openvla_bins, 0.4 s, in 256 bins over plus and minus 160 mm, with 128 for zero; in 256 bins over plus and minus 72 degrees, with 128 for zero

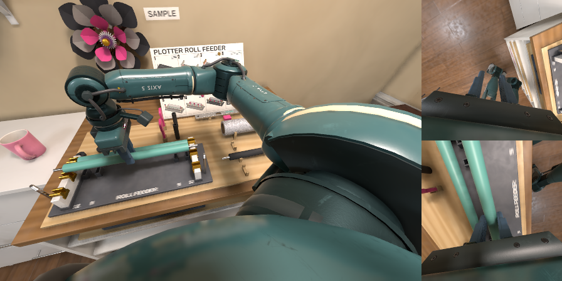R -231 44 436, 0 70 71, 24 69 -68, 23. L -447 244 100, 0 70 71, 42 -64 64, 32. Base. Head -45 45. Camera 1294, 0 -71 -71

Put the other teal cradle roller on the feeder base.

128 138 138 127 128 128 1 128 128 128 128 128 128 75 128 128 128 128 128
